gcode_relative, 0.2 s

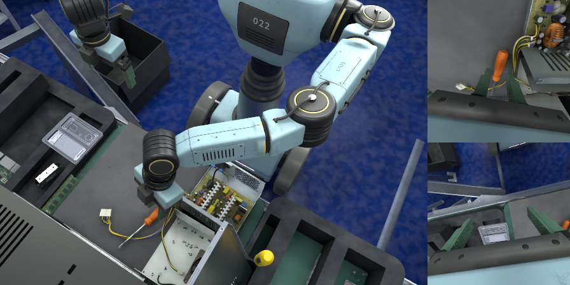R 415 -249 968, 0 0 -100, 0 100 0, 110. L 614 3 840, 30 -1 -96, 27 96 7, 31. Camera 740 235 1633, -39 -23 -89, -51 86 0

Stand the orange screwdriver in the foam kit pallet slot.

T2 G91 G1 X1.6 Y-0.2 Z-14.4
